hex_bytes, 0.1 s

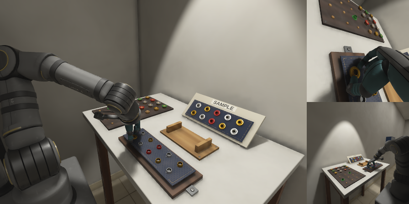R -68 341 503, 0 100 0, 25 0 97, 12, tips 14 22 90, 14 56 91, 5 36 55. Base. Camera 359, 0 38 93, 100 0 0

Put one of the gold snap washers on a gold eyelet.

800800800800800800CCC8007EE7FF80080C800800800800800800800
